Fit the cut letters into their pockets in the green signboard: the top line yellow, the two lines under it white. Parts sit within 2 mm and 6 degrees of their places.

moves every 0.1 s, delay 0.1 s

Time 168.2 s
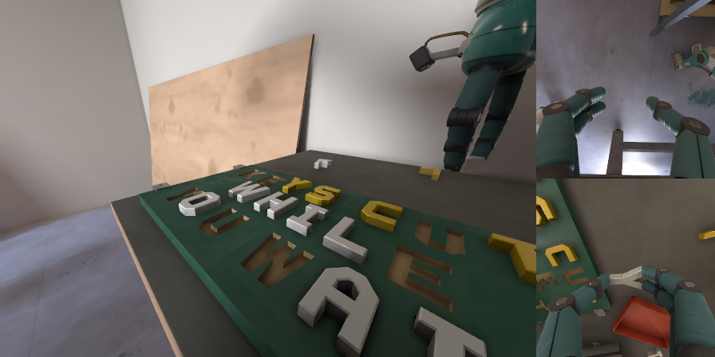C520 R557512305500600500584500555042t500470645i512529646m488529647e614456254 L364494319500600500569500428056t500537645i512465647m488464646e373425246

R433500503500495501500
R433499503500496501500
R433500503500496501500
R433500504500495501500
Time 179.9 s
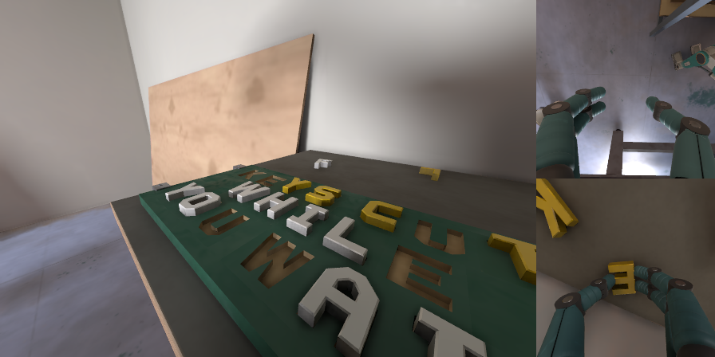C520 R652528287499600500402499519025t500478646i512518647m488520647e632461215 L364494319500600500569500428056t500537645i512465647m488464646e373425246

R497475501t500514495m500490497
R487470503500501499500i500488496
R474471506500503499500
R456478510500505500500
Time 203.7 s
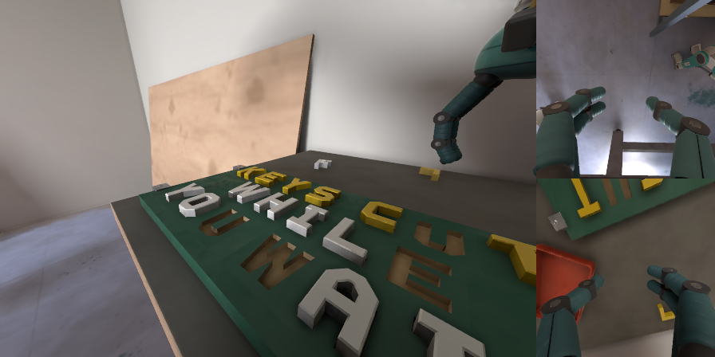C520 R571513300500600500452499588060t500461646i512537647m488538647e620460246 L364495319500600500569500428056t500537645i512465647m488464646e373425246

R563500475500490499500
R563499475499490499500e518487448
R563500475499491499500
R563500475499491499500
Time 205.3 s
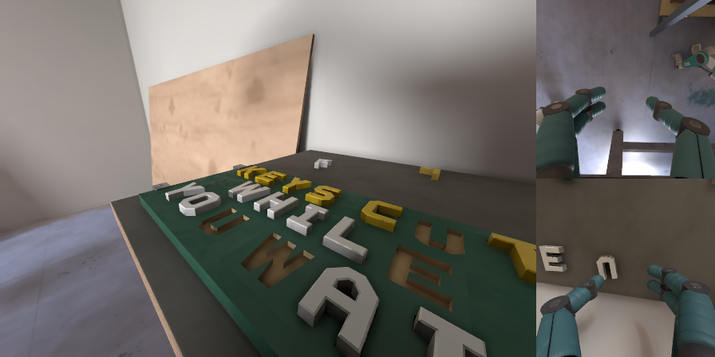C520 R679516255499600500414499550060t500461646i512537647m488538647e632452196 L364494319500600500569500428056t500537645i512465647m488464646e373425246

R515510495
R506506498
hold
hold
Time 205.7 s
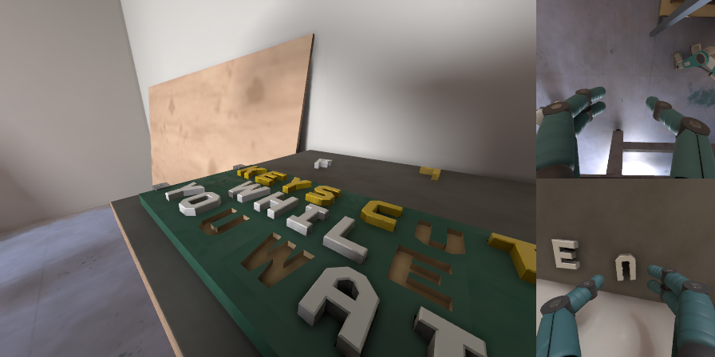C520 R685519252500600500412500547060t500461646i512537647m488538647e632454199 L364494319500600500569500428056t500537645i512465647m488464646e373425246

hold
hold
R500505500500499500500t500505500i500495500m500495500
R500511500
R500515500499499500500t500505500i500495500m500495500
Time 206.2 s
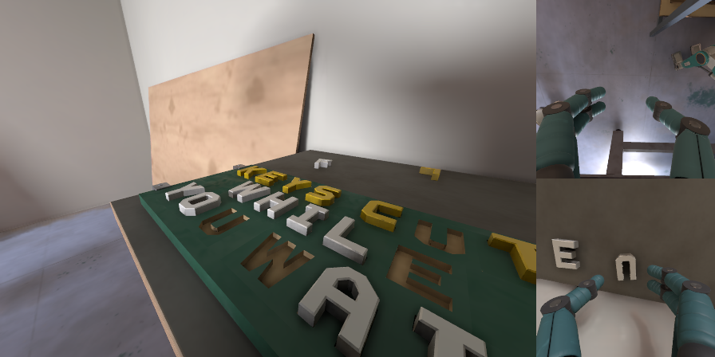C520 R685520252500600500412500547059t500462646i512537647m488538647e632454199 L364494319500600500569500428056t500537645i512465647m488464646e373425246

R500515500t500505500i500495500m500495500
R500513500500499500500t500505500i500495500m500495500
R499510500t500505500i500495500m500495500
R499507500t500506500i500495500m500495500
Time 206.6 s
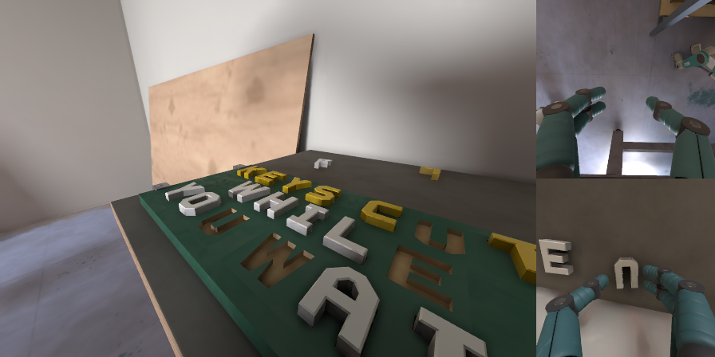C520 R685526252500600499411501546046t500468646i512531647m488531647e633456200 L364494319500600500569500428056t500537645i512465647m488464646e373425246

R500504500t500506500i500495500m500495500
Rt500506500i500495500m500495500
Rt500506500i500495500m500495500
R500500500t500506500i500495500m500495500
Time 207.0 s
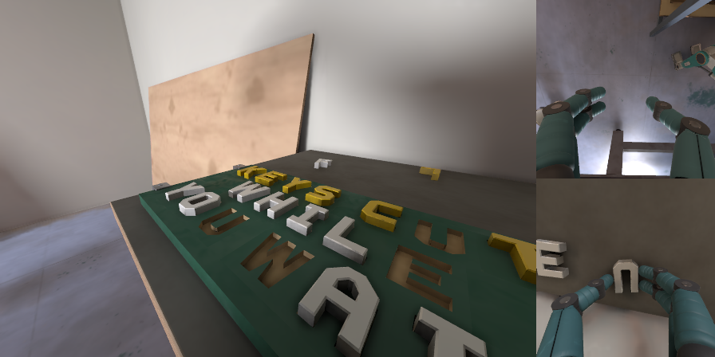C520 R685528252500600500411500546034t500475646i512525647m488526647e633457200 L364494319500600500569500428056t500537645i512465647m488464646e373425246

Rt500502500i500499500m500499500
Rt500506498i500495499m500496499
Rt500511495i500491497m500492497
R500498500t500514494i500489496m500489496
R499487500t500513495
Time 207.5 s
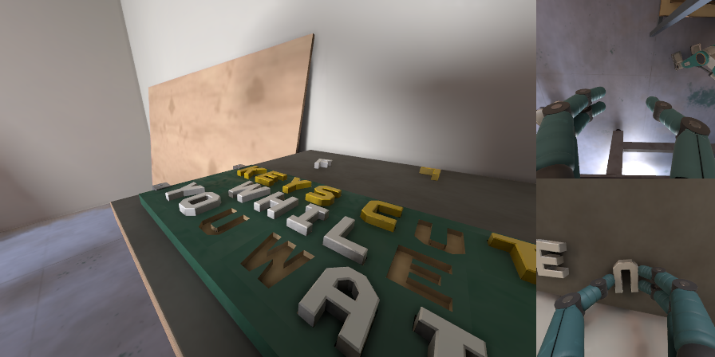C520 R685528252500600500411500546030t500477646i512524647m488524647e633457200 L364494319500600500569500428056t500537645i512465647m488464646e373425246

R497475501t500514496i500489497m500489497
R487470503
R474471506500501500500
R456478510500502500500
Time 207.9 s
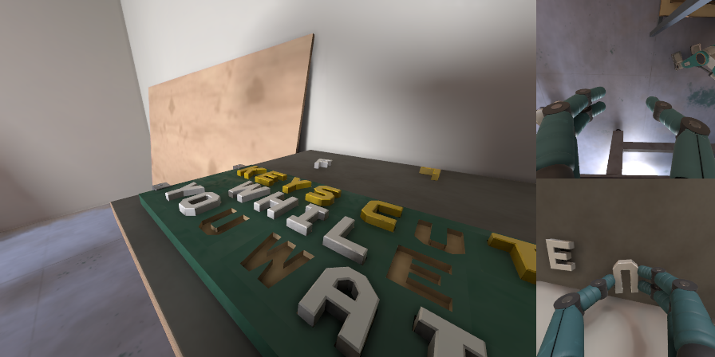C520 R683519253500600500411500546029t500478645i512523647m488523646e632454198 L364494319500600500569500428056t500537645i512465647m488464646e373425246

R442485513500503500500
R434493515500503501500
R432498515500503501500
R431501515500503501500
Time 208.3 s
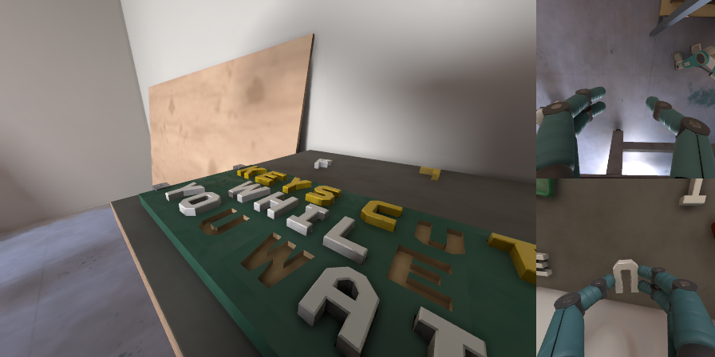C520 R664512258501600500413501548029t500478646i512523647m488524646e630447190 L364494319500600500569500428056t500537645i512465647m488464646e373425246

R431501515500504501500
R431501515500504501500
R431501515500503501500
R432501514500503501500e504507524
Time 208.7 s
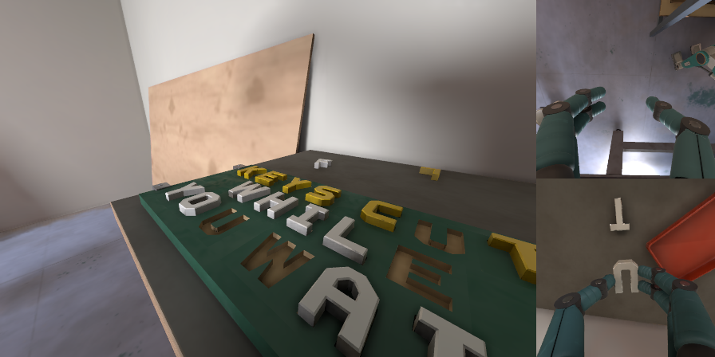C520 R634512265500600500415500553029t500478646i512523647m488524646e630447191 L364494319500600500569500428056t500537645i512465647m488464646e373425246

R432500514500503501500e504508530
R432500514500503501500
R432501513500504501500
R432501513501504501500
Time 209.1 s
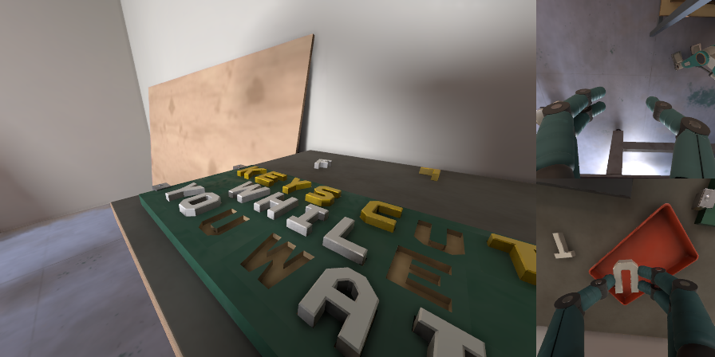C520 R600513272500600499418500557029t500478646i512523647m488524646e632451204 L364495319500600500569500428056t500537645i512465647m488464646e373425246

R431501513501503501500e490513559
R431500513500503501500e482511565
R431499513500504501500e474510567
R431500512500504501500e466507566
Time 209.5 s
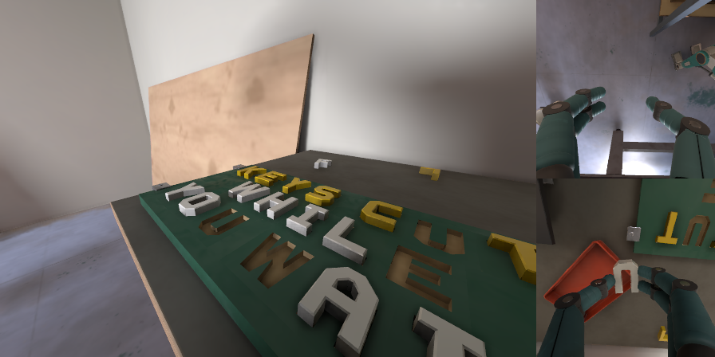C520 R570513278500600500420500560029t500478646i512523647m488524646e628457230 L364494319500600500569500428056t500537645i512465647m488464646e373425246

R431500512500504501500
R431500512500503501500
R431500512500503501500
R431500511500503501500
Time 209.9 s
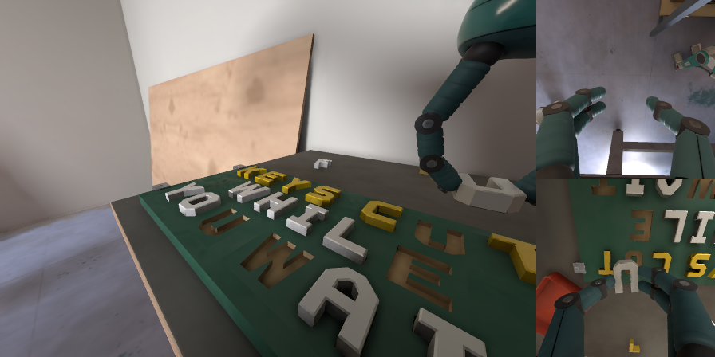C520 R541512284500600500424500564029t500478646i512523647m488524646e611460258 L364494319500600500569500428056t500537645i512465647m488464646e373425246

R430500510501503501500
R430501510501503501500
R432504510500503501500
R438508509500503501500e442500518
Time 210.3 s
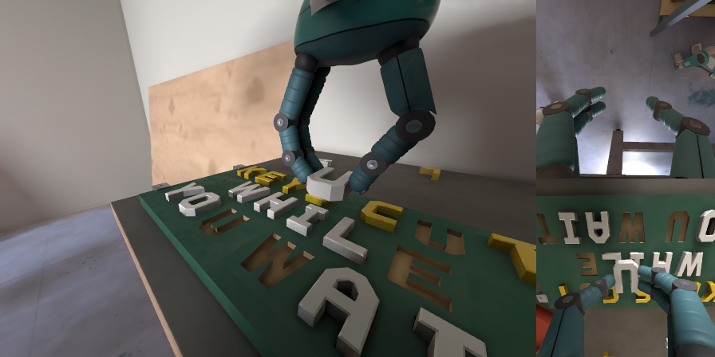C520 R514513288500600500426500568029t500478646i512523647m488524646e585460277 L364494319500600500569500428056t500537645i512465647m488464646e373425246

R447511507
R466511505501501501500
R483510503
R494506502
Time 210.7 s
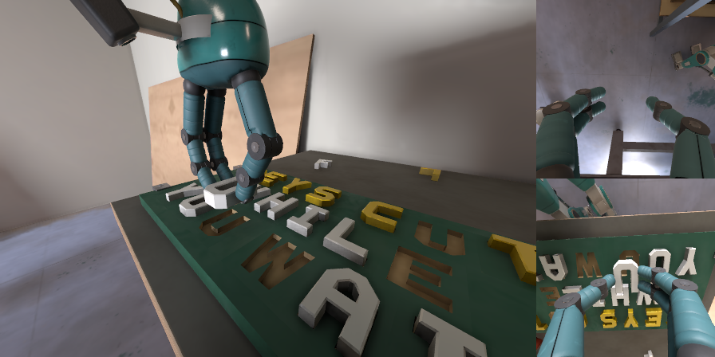C520 R488517292500600500429500570029t500478646i512523647m488524646e564461283 L363495319500600500569500428056t500537645i512465647m488464646e373425246

R499502500
hold
hold
hold
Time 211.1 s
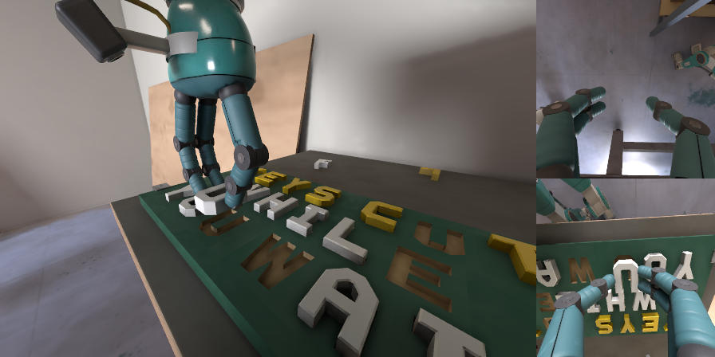C520 R487519293500600500429499571029t500478646i512523647m488524646e562462283 L364495319500600500569500428056t500537645i512465647m488464646e373425246

R500503500
R500507499500500499500
R500508498
R500507498500500499500
R500508499
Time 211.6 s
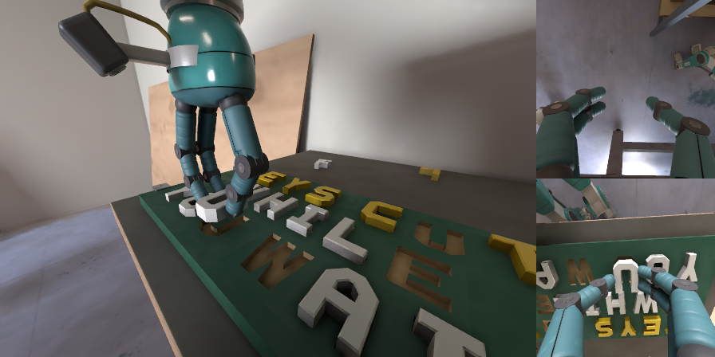C520 R487521292500600500429500571029t500478646i512523647m488524646e562463283 L363495319500600500569500428056t500537645i512465647m488464646e373425246

R500508500
R500507500
R500505500
R500504500
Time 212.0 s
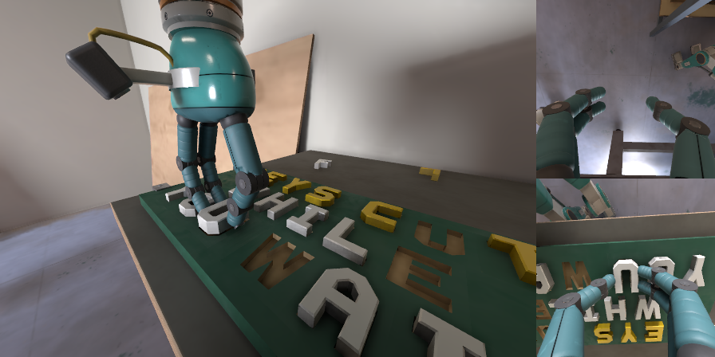C520 R487524292501600501429500571029t500478646i512523647m488524646e562465283 L364495319500600500569500428056t500537645i512465647m488464646e373425246

R500503500
hold
hold
R500502500
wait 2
R500501500t500507498i500494499m500495499
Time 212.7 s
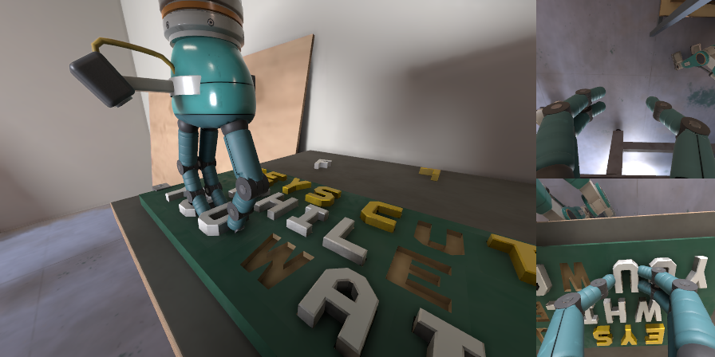C520 R487525292501600501429500570029t500478646i512523647m488524646e562466283 L364495319500600500569500428056t500537645i512465647m488464646e373425246

R500500500t500499500i500499500m500499500
R500498500t500498500i500502500m500501500
R500497500t500498500i500503500m500503500
R500495500t500497500i500504500m500504500
R500493500t500497500
R500493500t500496500m500501500
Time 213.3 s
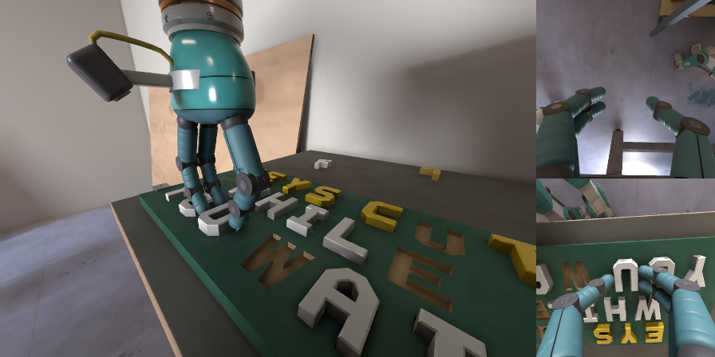C520 R487524292501600500429500570035t500475646i512526647m488526647e562465283 L364495319500600500569500428056t500537645i512465647m488464646e373425246

R500495500
R500497500
hold
hold
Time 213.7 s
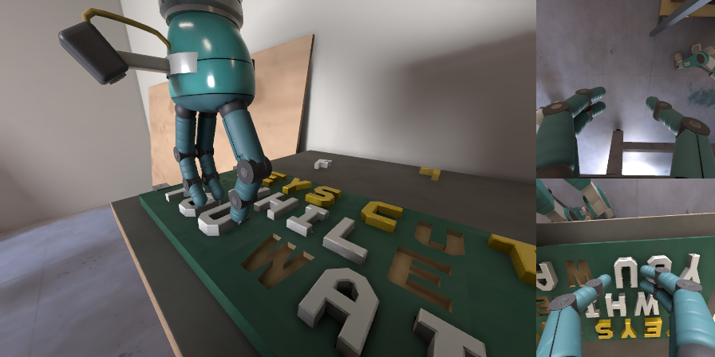C520 R487522292501600500429500570040t500471646i512528647m488528647e562464283 L364495319500600500569500428056t500537645i512465647m488464646e373425246

hold
R500499500t500509500i500491500m500491500
Rt500513500i500487500m500488500
R500498500t500513500i500487500m500487500
Rt500504499i500497499m500497499
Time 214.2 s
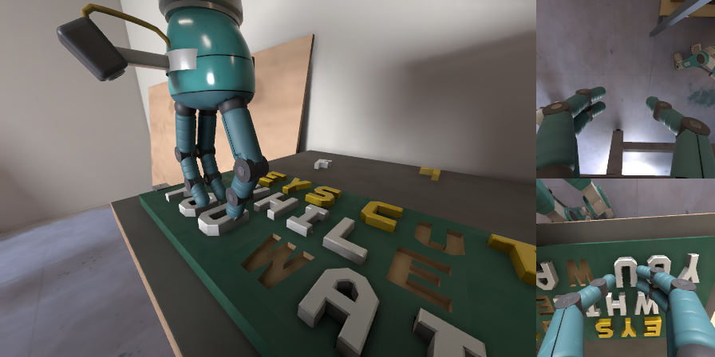C520 R487521292501600501429500571028t500477646i512522647m488522647e562464283 L364495319500600500569500428056t500537645i512465647m488464646e373425246

Rt500512496i500491497m500490497
R500500501t500503499i500497499m500497499
Rt500511496i500491497m500491497
Rt500498502i500500502m500500502
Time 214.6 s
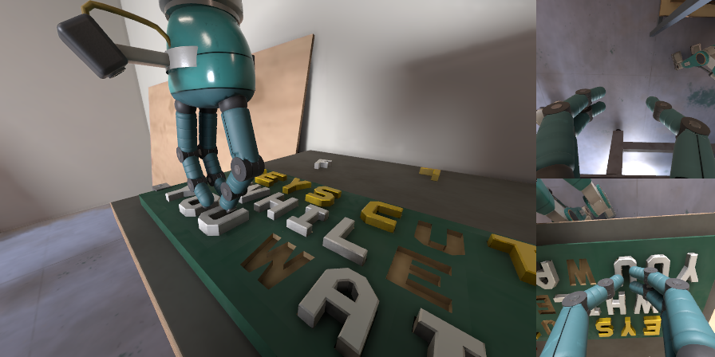C520 R487521293501600501429500571007t500488644i512513645m488512645e562464283 L364495319500600500569500428056t500537645i512465647m488464646e373425246

Rt500503500i500498500m500498500
R500501500500500501500t500509497i500493498m500493498
R500502500t500497502i500501501m500501501
R500502500t500494502
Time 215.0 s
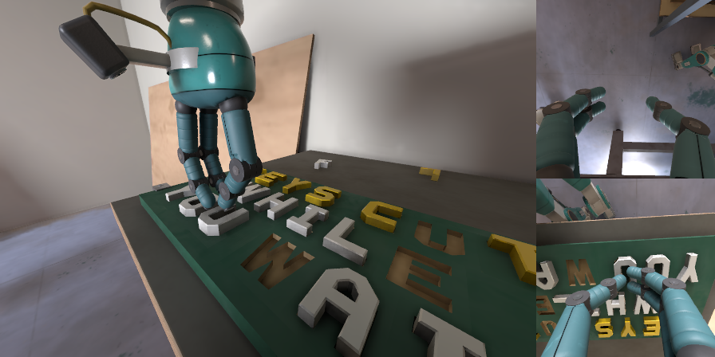C520 R487521293500600500429500571000t500495642i512508645m488507644e562464283 L364495319500600500569500428056t500537645i512465647m488464646e373425246

R500503500t500492503m500505502
R499504500
R499509500
R500514500
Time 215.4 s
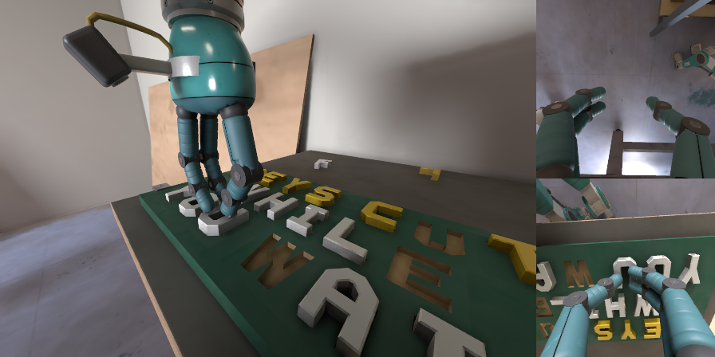C520 R487522293500600501429500571008t500487645i512511647m488512647e562465283 L364495319500600500569500428056t500537645i512465647m488464646e373425246

R500515500i500501500
R500516500t500499501
R500510500
R500503500t500500501i500499500m500499500
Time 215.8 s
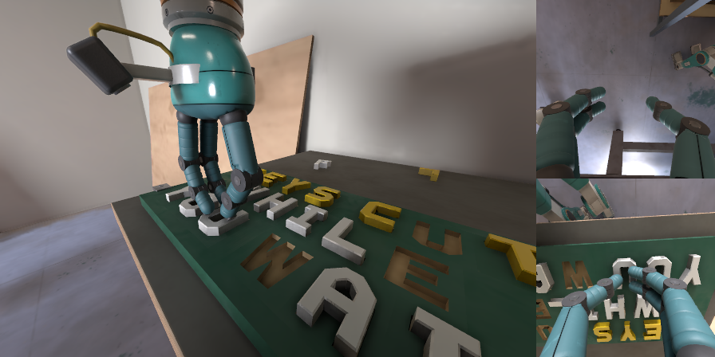C520 R486524293500600501428499569007t500487644i512512646m488512646e561466285 L362495316500600500571500429056t500537645i512465647m488464646e373426244

R500502500t500503499i500497499m500497499
Rt500506497i500494498m500494498
Rt500499501i500501501m500501501
R500501500
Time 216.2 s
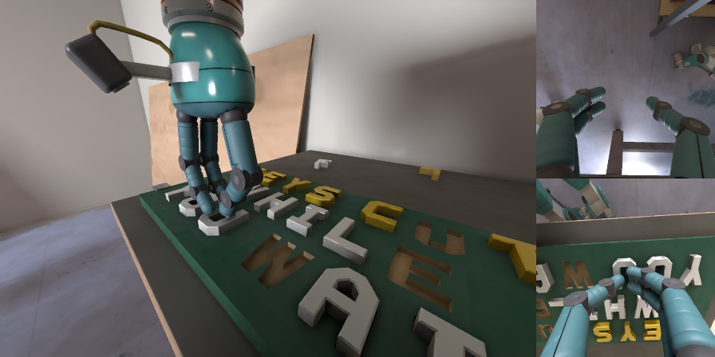C520 R487523293500600500429500571000t500491643i512508645m488508645e562465283 L364495319500600500569500428056t500537645i512465647m488464646e373425246

Rt500495503i500505502m500504502
Rt500495502i500505501m500504501
Ri500504501m500504501
R500500500t500495502i500504501m500504501
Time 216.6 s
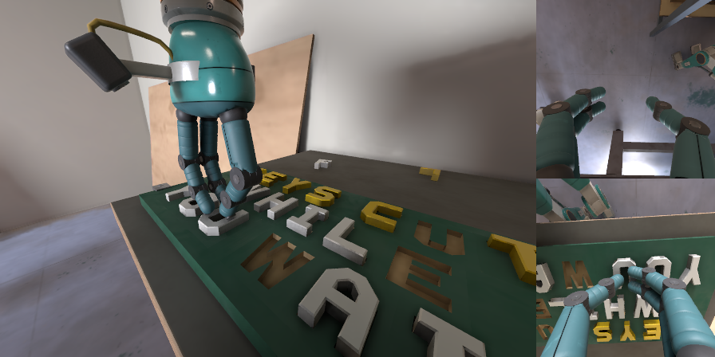C520 R487523293500600501429499571006t500489645i512512646m488511646e562465283 L364495319500600500569500428056t500537645i512465647m488464646e373425246

hold
Ri500501501m500501501
Rt500497501i500499500m500499500
Ri500498500
R500495500t500491500i500504499m500505499
R500478500t500490501
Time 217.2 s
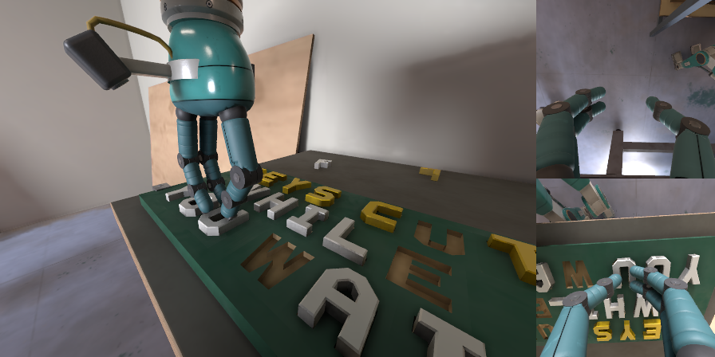C520 R487523293500600501429500571010t500486646i512514647m488513647e562465283 L364495319500600500569500428056t500537645i512465647m488464646e373425246

R501464500t500495500m500505500
R501465500t500500499
R500475500t500503499
R500488501
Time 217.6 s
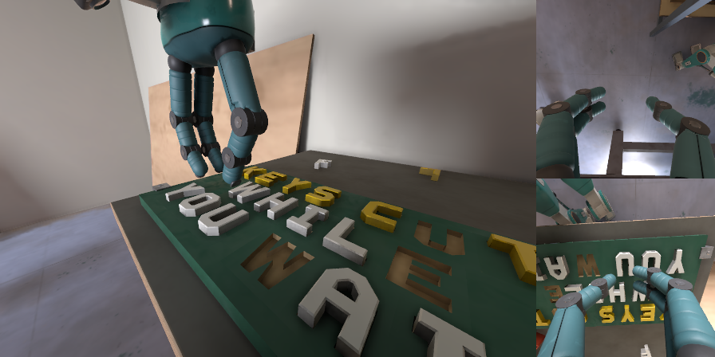C520 R487511292500600501429499570023t500478646i512518646m488518647e562459283 L364495319500600500569500428056t500537645i512465647m488464646e373425246

R500497500
hold
hold
B500499500
B498495500
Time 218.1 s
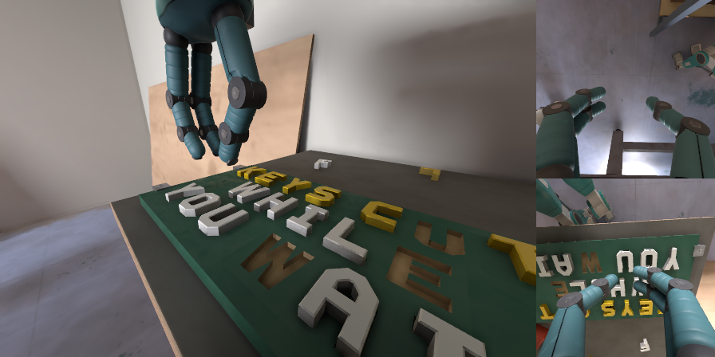C520 R487508293500600500429500571021t500481645i512518646m488518647e561457283 L364495319500600500569500428056t500537645i512465647m488464646e373425246

B495489500
B491482500
B488476501
B486471501
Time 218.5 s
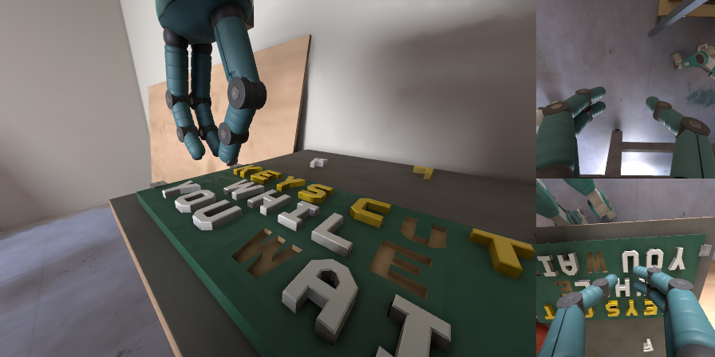C519 R486505295500600500428500569021t500481645i512518646m488518647e561455286 L363492318500600500571500429056t500537645i512465647m488464646e374423245

B485468500
B485466500
B485466500
B485468501
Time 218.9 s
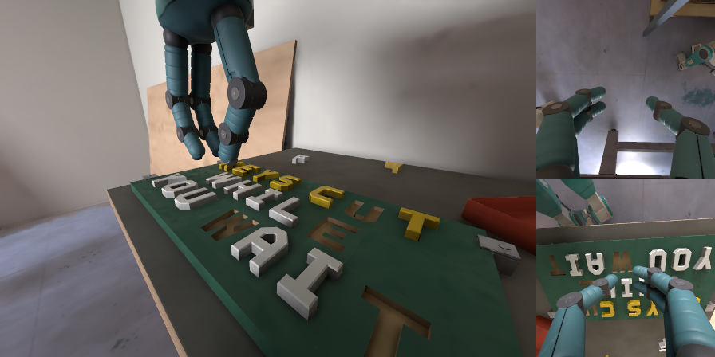C520 R488508291500600500427500569021t500481645i512518646m488518647e563457283 L364495314500600500571500429056t500537645i512465647m488464646e376425241

B486471501
B488475500
B491481500
B494487500
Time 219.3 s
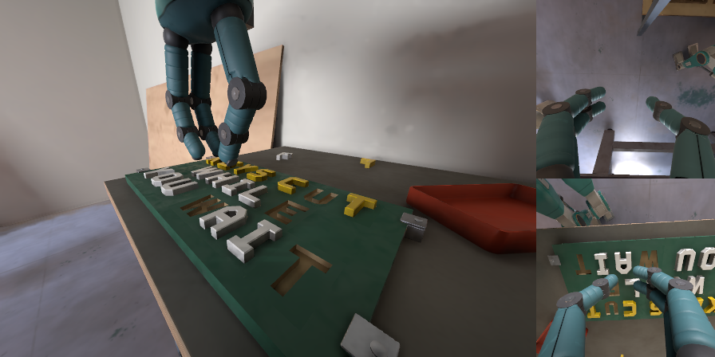C520 R486508293500600501428500569021t500481645i512518646m488518647e562457284 L363494316500600500571500429056t500537645i512465647m488464646e375425243

hold
hold
hold
hold
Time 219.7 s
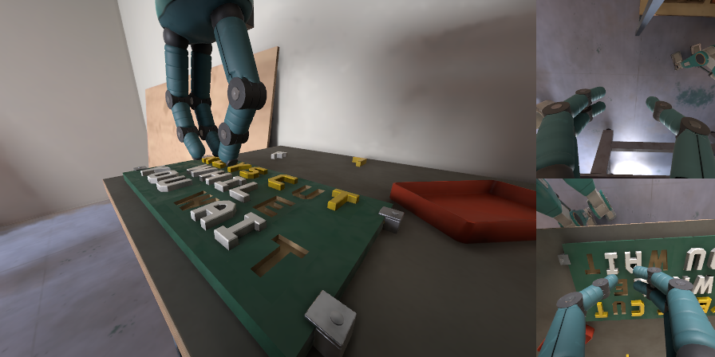C520 R488508293500600501428499569021t500481645i512518646m488518647e563458285 L364495317500600500571500429056t500537645i512465647m488464646e375426244

hold
hold
hold
hold
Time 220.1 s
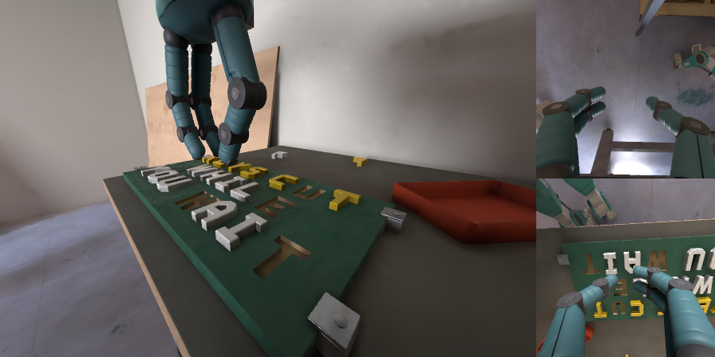C520 R488508293500600500428500569021t500481645i512518646m488518647e563458285 L364495317500600500571500429056t500537645i512465647m488464646e376426244

Rt500493500i500507500m500507500
R502499500500501500500t500485500i500515500m500515500
R511498498500504500500t500477500i500523500m500523500
R521499497500507500500t500480500i500521500m500521500
R537500495500512500500
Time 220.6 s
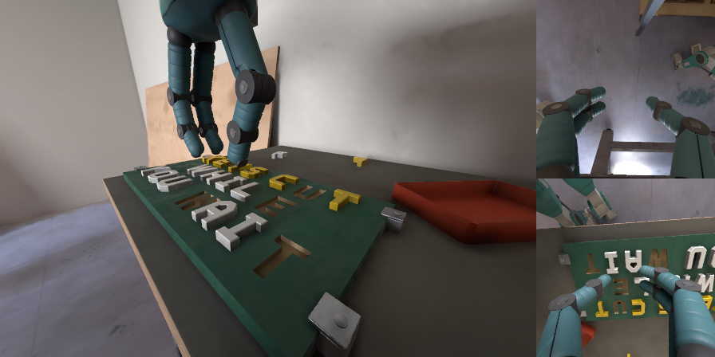C520 R490508293500600500429500571046t500467646i512531647m488531647e565457285 L364495317500600500571500429056t500537645i512465647m488464646e376426244

R551500493500517500500
R560500491500520500500
R563500490499522500500
R564500490499522499500e558498470
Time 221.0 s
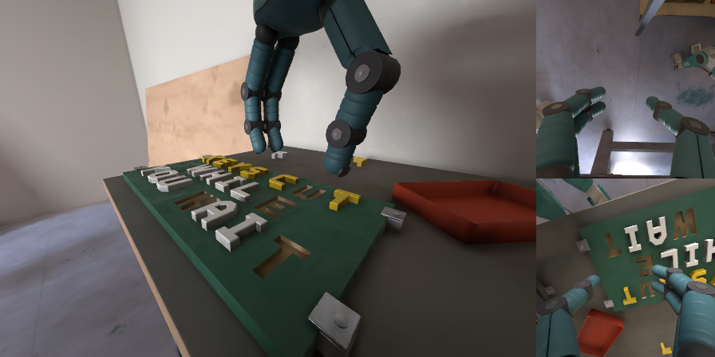C520 R507507291500600501444499583072t500455646i512544646m488544647e585459280 L364495317500600500571500429056t500537645i512465647m488464646e376426244

R564501489499522499500e557495463
R564500489500522499500e555497457
R563500489500521499500e551497452
R563500489499521499500
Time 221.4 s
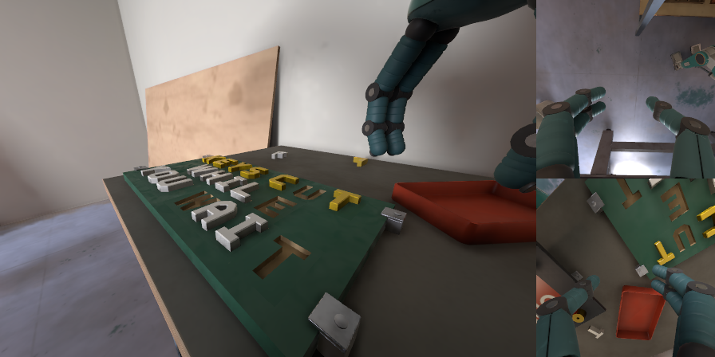C520 R538507286500600501479499598073t500455646i512544646m488544647e610458264 L364495317500600500571500429056t500537645i512465647m488464646e376426244

R563500488499522500500
R564500488500522500500
R564502488500522499500
R563507488499522499500
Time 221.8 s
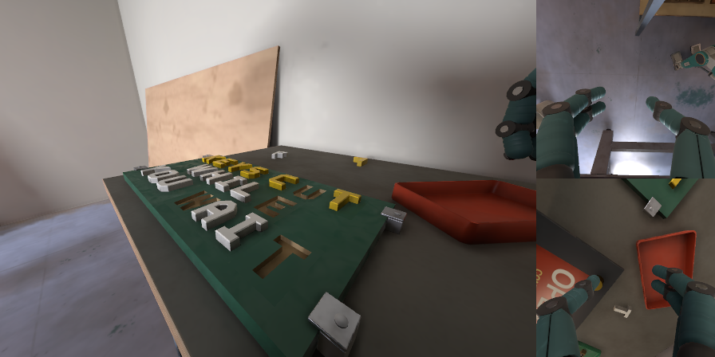C520 R565507281499600500511500599073t500455646i512544646m488544647e628456238 L364495317500600500571500429056t500537645i512465647m488464646e376426244

R561513488499521499500
R554519489500518499500
R544522491500515499500
R528520495500510500500
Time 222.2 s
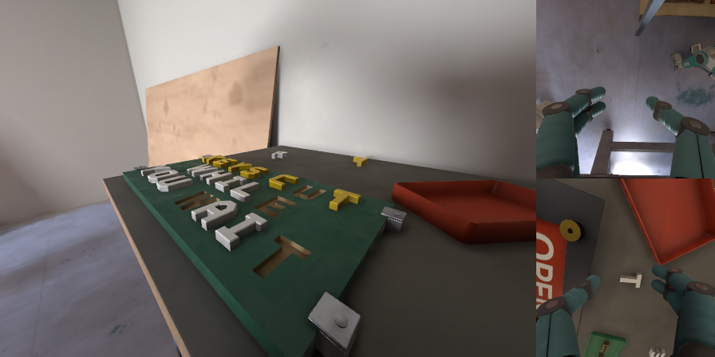C520 R591513276500600500541500591073t500455646i512544646m488544647e635454214 L364495317500600500571500429056t500537645i512465647m488464646e376426244

R514516498500505500500
R505509499
hold
hold
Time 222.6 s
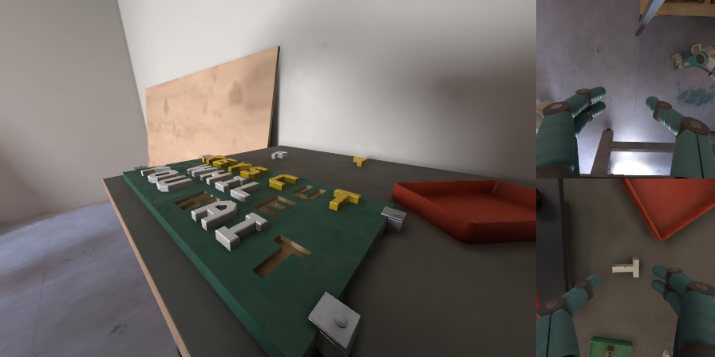C520 R600520274499600500550500587073t500455646i512544646m488544647e635454208 L364495317500600500571500429056t500537645i512465647m488464646e376426244

hold
hold
R500505501500501499500t500505500i500495500m500495500
R499511500
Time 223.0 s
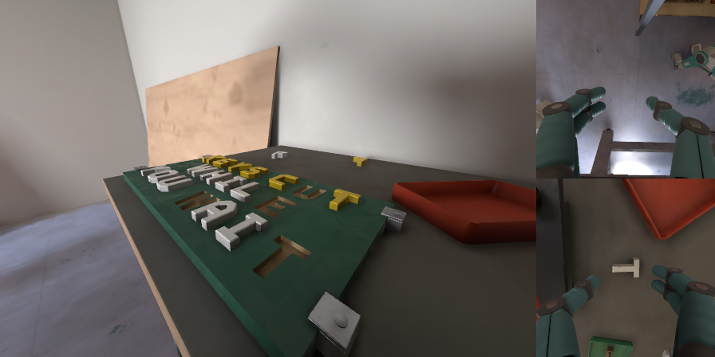C520 R600520274500600500550500587073t500455646i512544646m488544647e635454208 L364495317500600500571500429056t500537645i512465647m488464646e376426244

R499515500500501500500t500505500i500495500
R499515500500501500500t500505500i500495500m500495500
R499513500500501500500t500505500i500495500m500495500
R499510500t500505500i500495500m500495500
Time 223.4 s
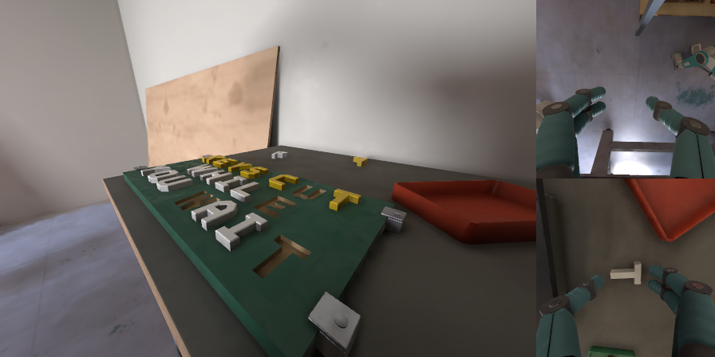C520 R599526274500600500551500586060t500461646i512538646m488539647e636456209 L364495317500600500571500429056t500537645i512465647m488464646e376426244

R500507500t500505500i500495500m500495500
R500504500t500505500i500495500m500495500
Rt500505500i500495500m500495500
Rt500505500i500495500m500495500
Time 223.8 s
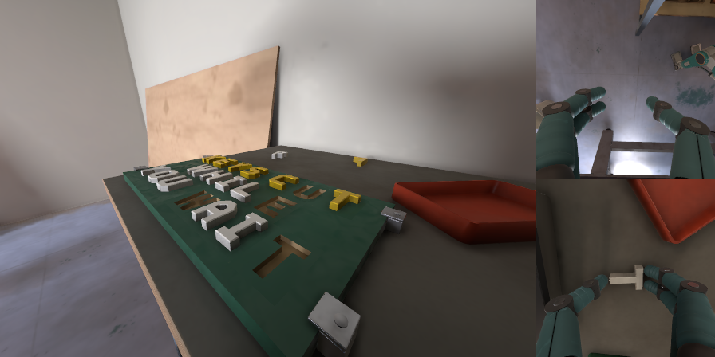C520 R599529274500600500551500586049t500467646i512533646m488533647e636457210 L364495317500600500571500429056t500537645i512465647m488464646e376426244

Rt500505500i500495500m500494500
Rt500501500i500500501m500499500
Rt500506499i500497500m500496499
Rt500511497i500493498m500492498
R500498500t500515496i500489497m500489497
